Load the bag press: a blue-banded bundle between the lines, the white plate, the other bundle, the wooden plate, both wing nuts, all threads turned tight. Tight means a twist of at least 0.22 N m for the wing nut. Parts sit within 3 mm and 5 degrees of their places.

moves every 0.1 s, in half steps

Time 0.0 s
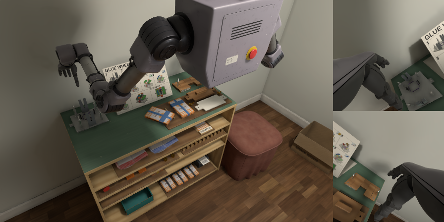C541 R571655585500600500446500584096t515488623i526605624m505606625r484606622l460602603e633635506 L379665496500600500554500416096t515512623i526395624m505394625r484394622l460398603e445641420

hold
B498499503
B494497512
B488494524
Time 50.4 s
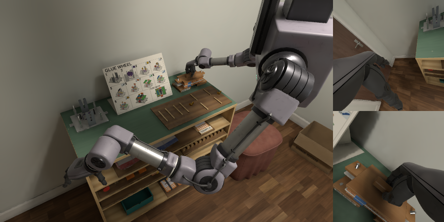C541 R545721602500600502438498578016t515532624i522564625m505563625r488561622l469559610e622650533 L433678356500600500597500474096t515512623i526395624m505394625r484394622l460398603e533654345

hold
R500504496
R500504504
R502504511
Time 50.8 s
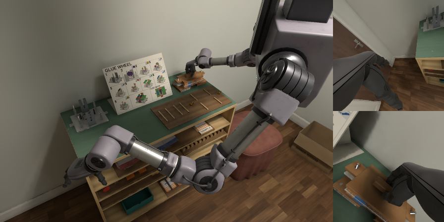C541 R545721602500600502438499578016t515532624i522564625m505562625r488561622l469559610e622650533 L433678356500600500597500474096t515512623i526395624m505394625r484394622l460398603e533654345

hold
R502504503
R502504499
R501504495
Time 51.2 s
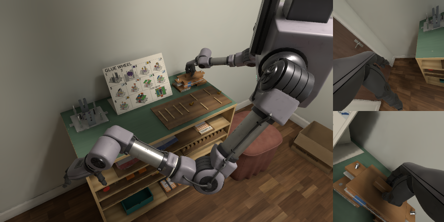C541 R545721602500600502437499578016t516531624i522563625m505562624r488560622l469559610e621650533 L433678356500600500597500474096t515512623i526395624m505394625r484394622l460398603e533654345

R501504495
R500504496
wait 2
Rt502519494i499489497m500495498
Rt500507498i500496499m500498499r500499500
Rt500499500i500501500m500501500r500501500
Rl500501500
Rt500499500m500501500r500501500l500502500
R501500497t500499500i500501500m500501500r500501500
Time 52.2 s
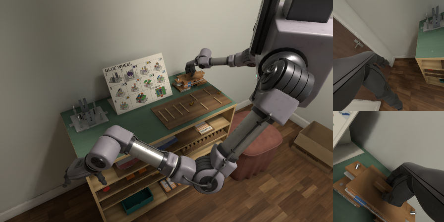C541 R544721602500600502438498578020t515530624i522565625m505564625r488562622l469560610e622650533 L433678356500600500597500474096t515512623i526395624m505394625r484394622l460398603e533654345

R501482497t500497500i500503500m500503500r500503500l499504500
R503462498t500492500i501507500m500507500r499508500l499507500
R516458493t500493500m500506500r499508500l498507500
R532468479t500496500i500503500l498508500
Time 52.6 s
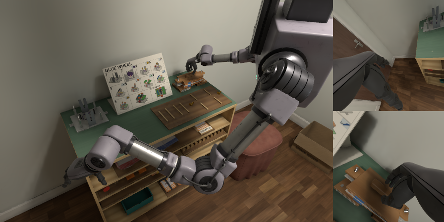C541 R547713600500600502438498578034t515523624i523572625m505571625r487570622l468568610e627646536 L433678356500600500597500474096t515512623i526395624m505394625r484394622l460398603e533654345

R555492463497502499500
R571512451497504499500i500499500r500501500
R578520447
R579520446498504501500
